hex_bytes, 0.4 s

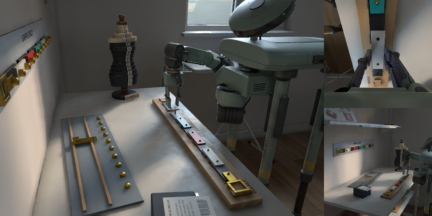R 60 440 1191, 0 100 0, -96 0 -27, 31. Base. Camera 514, 1 37 93, 100 -2 0

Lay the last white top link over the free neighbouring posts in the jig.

7FA7F2843800800800D1D800800800
